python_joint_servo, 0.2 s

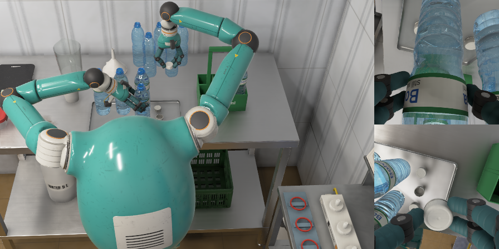R joints 124 71 -90 101 -61 92 -44, 433 -202 251, 1 1 -100, 14 -99 -1, 23, tips 0 -20 145, 12 19 146, -12 20 146. L joints 81 48 -56 128 -102 57 108, 348 -75 150, 11 -71 -70, 99 17 -1, 52, tips 0 35 145, 12 -35 146, -12 -34 146. Torso joints 478. Base. Camera -1000 69 1384, 68 -17 -71, -21 -98 3
right.servo_j([2.166, 1.241, -1.575, 1.759, -1.061, 1.609, -0.768])
right.gripper.move(0.023)
right.move_thumb(0.000, -0.020, 0.145)
right.move_index(0.012, 0.019, 0.146)
right.move_middle(-0.012, 0.020, 0.146)
left.servo_j([1.414, 0.837, -0.982, 2.237, -1.777, 0.998, 1.887])
left.gripper.move(0.052)
left.move_thumb(0.000, 0.035, 0.145)
left.move_index(0.012, -0.035, 0.146)
left.move_middle(-0.012, -0.034, 0.146)
torso.move(0.478)
base.move(0.000, 0.000, 0.000)

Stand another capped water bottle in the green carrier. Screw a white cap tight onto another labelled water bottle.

right.servo_j([2.157, 1.215, -1.493, 1.741, -1.052, 1.677, -1.179])
right.gripper.move(0.008)
right.move_thumb(0.000, -0.008, 0.140)
right.move_index(0.012, 0.008, 0.142)
right.move_middle(-0.012, 0.010, 0.143)
left.servo_j([1.412, 0.837, -0.982, 2.235, -1.776, 0.996, 1.884])
left.gripper.move(0.037)
left.move_thumb(0.000, 0.021, 0.142)
left.move_index(0.012, -0.023, 0.144)
left.move_middle(-0.012, -0.023, 0.145)
